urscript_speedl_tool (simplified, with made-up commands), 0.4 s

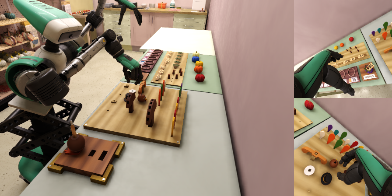R -62 390 801, 0 100 1, 97 1 -24, 24, tips 15 27 124, 24 66 125, 6 66 125, -10 40 66, -22 39 59. L -97 190 1151, 0 100 0, -100 0 -2, 96, tips 15 12 123, 21 -106 124, 4 -106 125, -13 -107 122, -28 -104 102. Base. Camera 502, 1 52 86, 100 -2 0

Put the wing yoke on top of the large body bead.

right: speedl(in_tool([0.115, 0.046, 0.083, -0.02, -0.03, 0.04]), a=5)
right: rq_move(193)
right: set_thumb([0.000, 0.000, 0.000])
right: set_index([0.000, 0.000, 0.000])
right: set_middle([0.000, 0.000, 0.000])
right: set_ring([0.000, 0.000, 0.000])
right: set_little([0.000, 0.000, 0.000])
left: speedl(in_tool([0.000, 0.000, 0.000, 0.00, 0.00, 0.00]), a=5)
left: rq_move(0)
left: set_thumb([0.000, 0.000, 0.000])
left: set_index([0.000, 0.000, 0.000])
left: set_middle([0.000, 0.000, 0.000])
left: set_ring([0.000, 0.000, 0.000])
left: set_little([0.000, 0.000, 0.000])
set_base([0.000, 0.000, 0.000])
